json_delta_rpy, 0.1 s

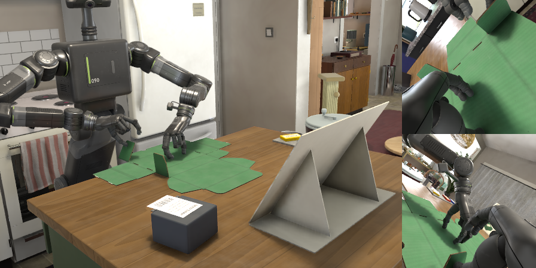R 368 -81 85, 45 46 -76, 52 56 65, 55, tips 15 12 125, 24 81 125, 6 81 125, -10 40 66, -22 39 60. L 488 34 19, 18 0 -98, -9 100 -2, 55, tips 15 -12 125, 23 -82 125, 6 -82 125, -10 -40 66, -21 -39 60. Base. Camera 1648 -891 521, -71 64 -28, 68 73 -4

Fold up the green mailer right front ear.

{"right": {"position": {"x": 0.8, "y": 9.1, "z": -10.8}, "grip": 0.55, "thumb": {"thumb_x": 0.0, "thumb_y": 0.0, "thumb_z": -1.0}}, "left": {"grip": 0.42, "index": {"index_x": 1.1, "index_y": -0.1, "index_z": 0.0}}}
